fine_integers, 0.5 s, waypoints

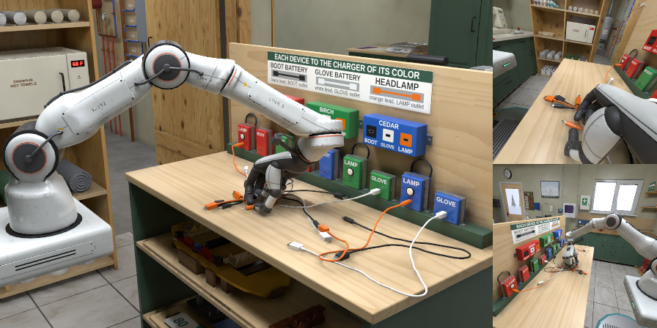R 560 -146 0, -43 10 -90, 19 98 2, 8, tips 24 46 155, 25 88 156, 9 62 106, -14 57 94, -30 55 85. Base. Camera -276 -1300 570, 55 78 -30, 81 -58 -2
55985,-14644,-14,-2549,-26760,-892,767,2409,4577,15457,2499,8782,15644,922,6165,10571,-1435,5659,9413,-3034,5502,8458,0,0,0

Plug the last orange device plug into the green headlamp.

55955,-14681,-295,-2544,-26758,-855,201,2409,5076,15457,2512,8808,15627,916,6174,10592,-1442,5667,9373,-3070,5586,8376,-5,-2,-1
